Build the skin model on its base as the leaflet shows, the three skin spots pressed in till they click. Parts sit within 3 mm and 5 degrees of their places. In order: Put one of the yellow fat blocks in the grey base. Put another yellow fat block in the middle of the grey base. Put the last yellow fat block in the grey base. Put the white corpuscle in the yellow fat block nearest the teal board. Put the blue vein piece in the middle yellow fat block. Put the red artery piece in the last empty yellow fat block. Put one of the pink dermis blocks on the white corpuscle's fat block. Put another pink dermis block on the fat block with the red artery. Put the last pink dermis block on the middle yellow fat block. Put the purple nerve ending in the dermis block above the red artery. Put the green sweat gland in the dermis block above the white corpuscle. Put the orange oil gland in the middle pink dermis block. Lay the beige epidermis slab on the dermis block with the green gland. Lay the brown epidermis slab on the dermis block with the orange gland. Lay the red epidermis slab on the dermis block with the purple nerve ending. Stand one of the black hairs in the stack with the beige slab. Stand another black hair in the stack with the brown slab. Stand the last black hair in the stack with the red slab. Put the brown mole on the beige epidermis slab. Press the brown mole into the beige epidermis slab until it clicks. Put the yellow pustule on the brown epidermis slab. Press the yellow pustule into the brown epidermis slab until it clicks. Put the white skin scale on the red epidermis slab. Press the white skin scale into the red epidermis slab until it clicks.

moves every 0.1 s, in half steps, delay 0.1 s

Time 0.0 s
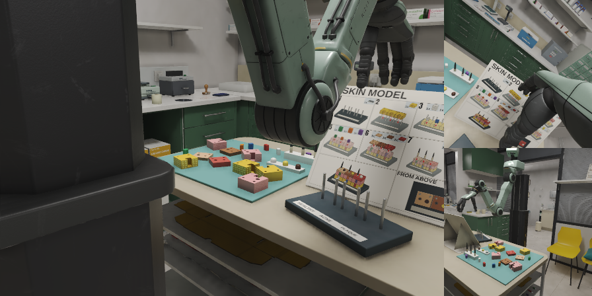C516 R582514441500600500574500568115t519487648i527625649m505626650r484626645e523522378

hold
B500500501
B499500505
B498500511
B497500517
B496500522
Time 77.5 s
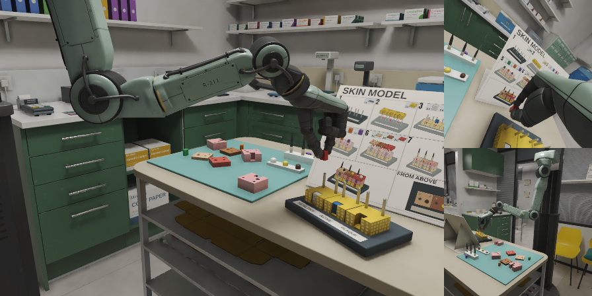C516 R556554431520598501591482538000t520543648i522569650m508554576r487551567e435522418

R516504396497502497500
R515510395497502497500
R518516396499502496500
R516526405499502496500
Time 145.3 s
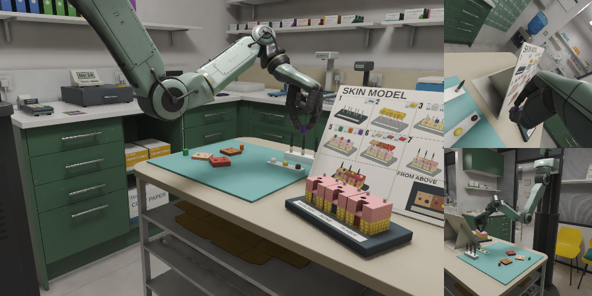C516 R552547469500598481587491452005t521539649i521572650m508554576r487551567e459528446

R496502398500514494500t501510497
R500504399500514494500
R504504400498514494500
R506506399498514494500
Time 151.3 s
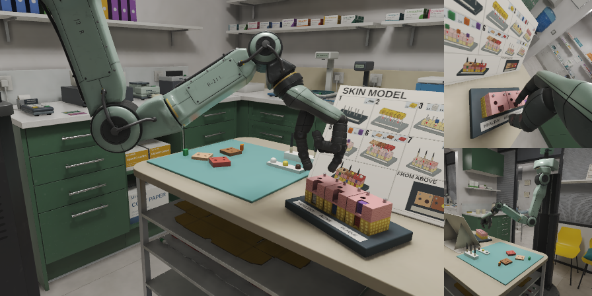C516 R546556418499598482596496472016t519532649i520581650m508553589r487548580e442537422

R461502550504466501500
R461502550504466501500
R462502551504464501500
R461502550504464501500
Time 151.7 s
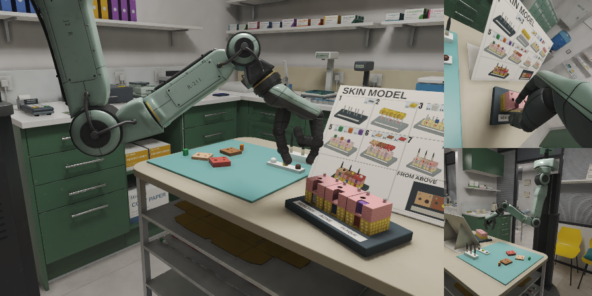C516 R538556430503599484600497499016t519532649i520581650m508553589r487548580e432539421

R461504550502464501500
R459504550502464501500
R459504550504464501500
R461504550504464501500
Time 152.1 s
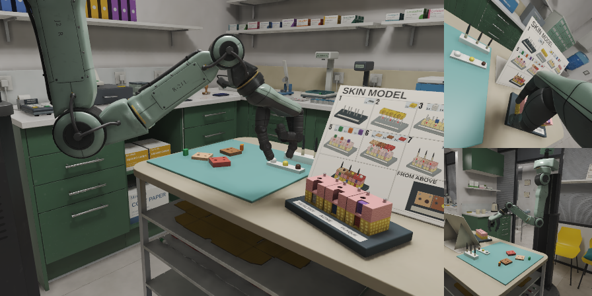C516 R528557443508599487595496530016t519532649i520581650m508553589r487548580e422539419

R464504551504464501500
R462504551504464501500
R461506550503466503500
R463506549503464503500
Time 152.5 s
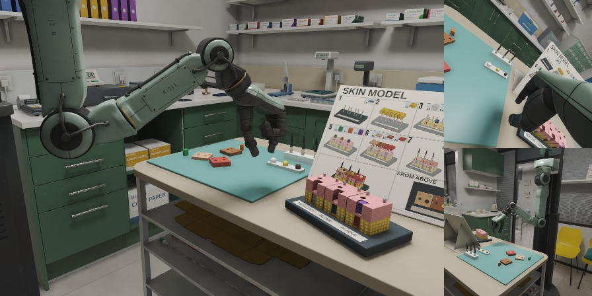C516 R521557453510599491585496552016t519532649i520581650m508553589r487548580e418539418

R461506550503464503500
R461506550503464503500
R461506550503464503500
R463506549503464503500
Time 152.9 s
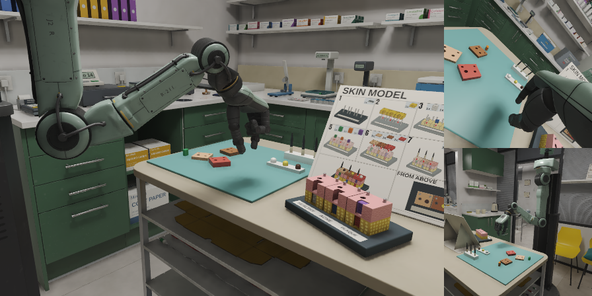C516 R511559465510599495565497576016t519532649i520581650m508553589r487548580e416539417

R464506551503464503500
R464506551503464503500
R464506551503464503500
R464508551503464503500
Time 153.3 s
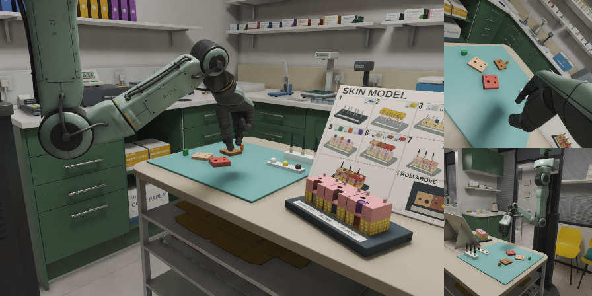C516 R503560477510600499542497591016t519532649i520581650m508553589r487548580e417539417

R462508551503464503500
R462506551503464503500
R463508549501466504500
R463508549501466504500
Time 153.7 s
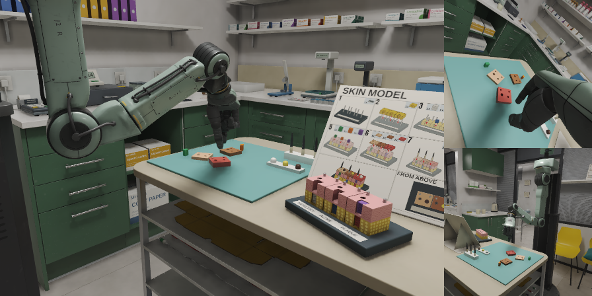C516 R494561488508600503516496599016t519532649i520581650m508553589r487548580e420540419

R464508551501464504500
R464508553501464504500
R464510551502464506500
R464510551501464504500
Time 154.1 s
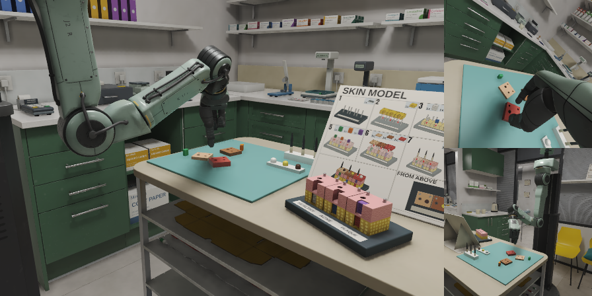C516 R485563500504600504488496599016t519532649i520581650m508553589r487548580e426539423

R464510551501464504500
R464510551501464504500
R464510551501464504500
R464512551501466504500
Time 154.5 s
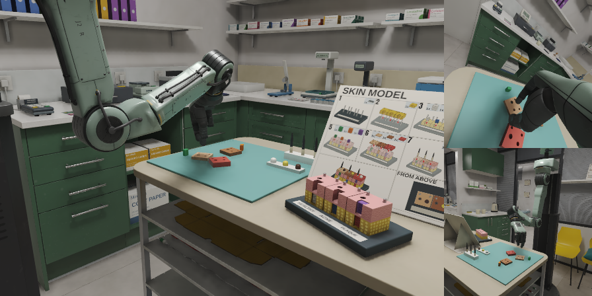C516 R477566511501600505461496592016t519532649i520581650m508553589r487548580e432538429

R464514551499466502500
R464514551499464502500
R473510538501474502500
R490504515501490502500
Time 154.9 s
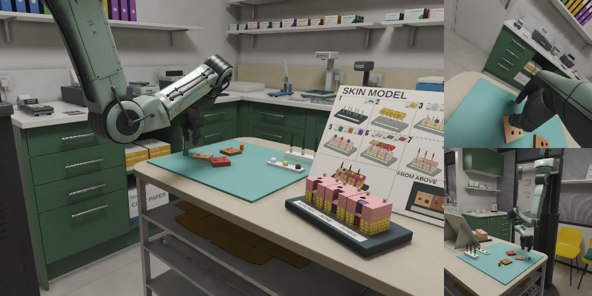C516 R469569522499600504440496580016t519532649i520581650m508553589r487548580e437536437

R499500502
hold
hold
R492506510501492502500
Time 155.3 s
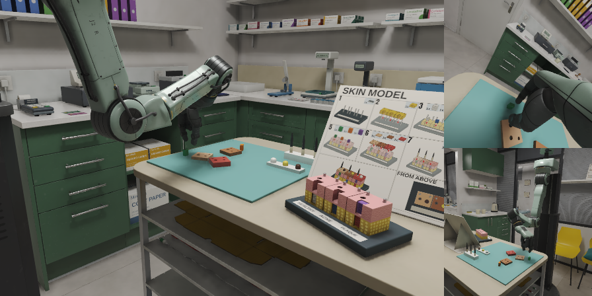C516 R469569522498600504439496579016t519532649i520581650m508553589r487548580e437536438

R481514528501480502500
R477520531500480500500
R485524521500486500500
R494520510500492500500
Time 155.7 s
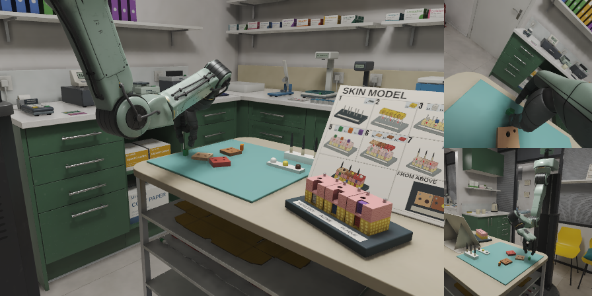C516 R465573527497600503429495571016t519532649i520581650m508553589r487548580e439535442

hold
R500500500
hold
Rt500501500
R500506500t500504500i500496500
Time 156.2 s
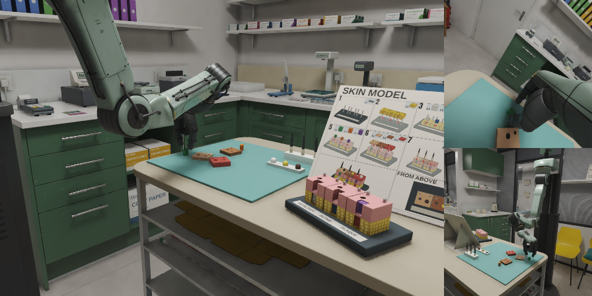C516 R465574528497600504428495570016t519532649i520581650m508553589r487548580e439535442

R500516500499502502500t500505500i500495500
R500522500t500505500i501495500
R501518502t500505500i501495500
R500510500t500505500i501495500
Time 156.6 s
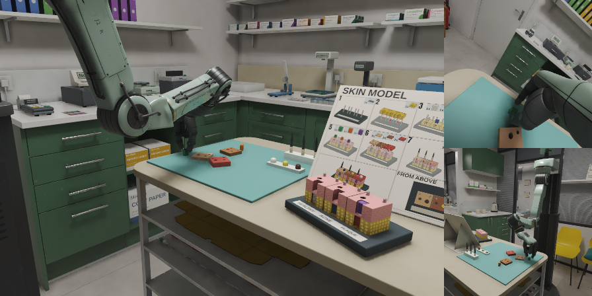C516 R465577528496600503429495570009t519536649i521577650m508553589r487548580e439535442

Rt500505500i500495500
Rt500505500i500495500
Rt500505500i500495500
Rt500501500i500498500
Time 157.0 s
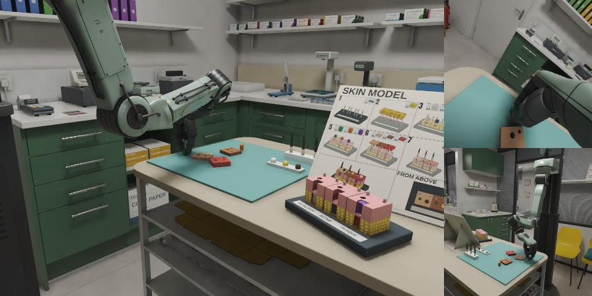C516 R465578528496600503429495570001t520542649i521571651m508553589r487548580e439535442

Rt500505498i501495498m500500499r500500499
Rt501510496i502491496m500500496r500500497
Rt501513495i502488495r500500496
R503490497500502500500m500500496
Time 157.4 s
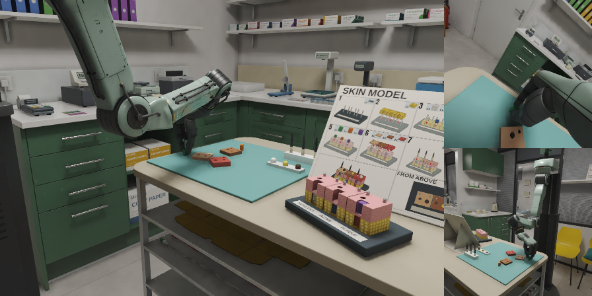C516 R465578528496600503429495570000t520543648i522569650m508553587r487548578e439535442

R508472490502506499500m500500496r500500497
R521462472502516499500i502489497m500500496r500500497
R539464450502526501500m500500496r500500497
R549468435502532501500m500500496r500501497
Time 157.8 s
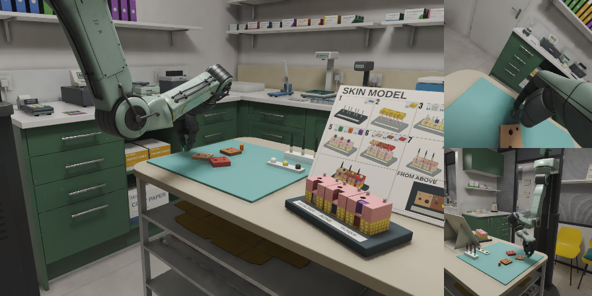C516 R468572523497600505436494576000t519544648i522569650m508553582r487548574e438536437

R552474432502536499500r500501497
R552478432502536499500t502511497m500500497r500501497
R552480432502536499500m500500497r500501497
R552482432502536499500
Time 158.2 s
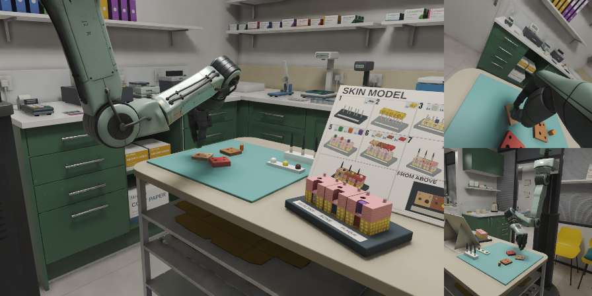C516 R480566509498600508458492591000t519543648i522569650m508553578r487550570e433538428

R552484432504536499500m500501498r500501498
R552486432503536497500
R552486430501536498500
R552486432501536498500
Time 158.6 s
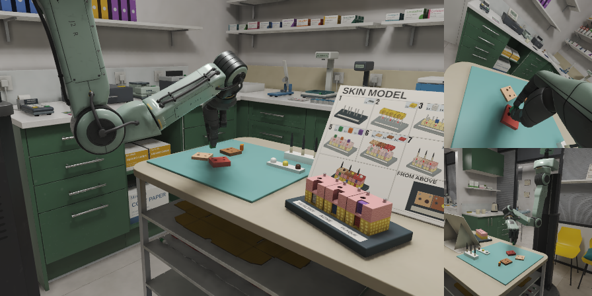C516 R492563494501599512485488598000t520543648i522569650m508554576r487551568e428539422

R552488432501536498500
R552488432501536498500
R552488432499538498500
R552488432499538496500
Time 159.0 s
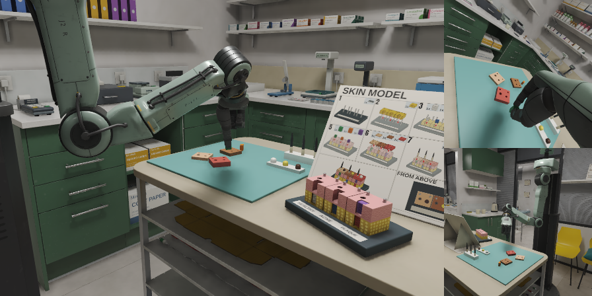C516 R502560480505599513509486599000t520543648i522569650m508554576r487551568e425539420

R553490434501536496500
R553490434501536496500
R552492432499536496500
R552494432499536496500
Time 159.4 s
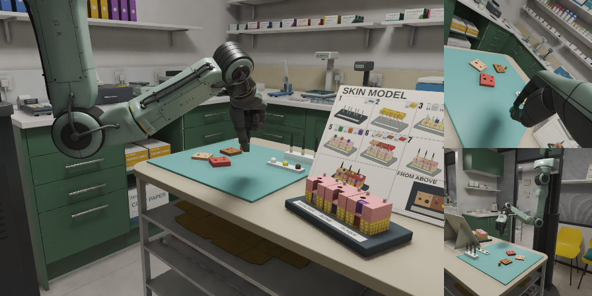C516 R514557465510599513536484592000t520543648i522569650m508554576r487551568e423539419

R552494432501538496500
R553492434501538496500
R553494434499536496500
R552496432499536496500
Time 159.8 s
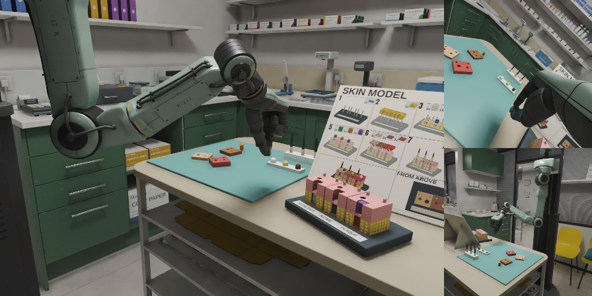C516 R527555449516598510562482576000t520543648i522569650m508554576r487551568e425539418

R552498432499538496500
R553498434498538494500
R553500434498536494500
R550504437499534496500
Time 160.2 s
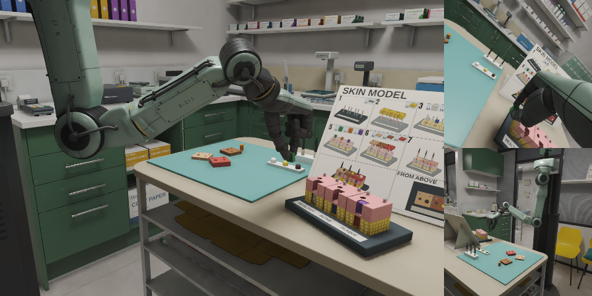C516 R539555434521598505580480556000t520543648i522569650m508554576r487551568e427539418

R547510444497532497500
R536516457497524497500
R522524473497516497500
R509520487
